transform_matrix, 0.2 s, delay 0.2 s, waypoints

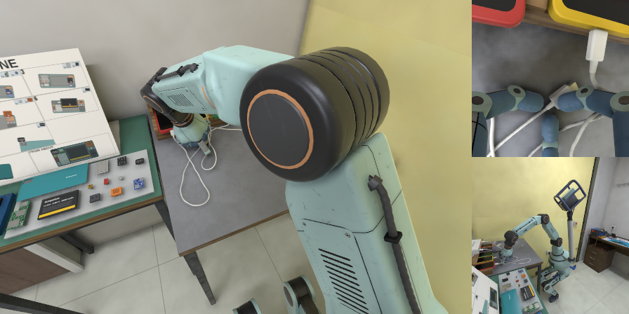R 589 94 6, 24 -29 -93, -37 -91 18, 19, tips 0 -17 133, 15 9 133, -15 9 133. Base. Head -22 47. Camera 96 180 466, 63 -26 -73, -38 -92 0
matrix: 0.899 -0.366 0.242 0.589 -0.295 -0.912 -0.285 0.094 0.325 0.185 -0.928 0.006; gripper: 0.019; thumb: 0.000 -0.017 0.133; index: 0.015 0.009 0.133; middle: -0.015 0.009 0.133
base: 0.000 0.000 0.000
head: -0.391 0.817

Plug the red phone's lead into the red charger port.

matrix: 0.897 -0.370 0.241 0.591 -0.299 -0.911 -0.286 0.091 0.325 0.184 -0.928 0.004; gripper: 0.020; index: 0.016 0.009 0.133; middle: -0.016 0.008 0.134
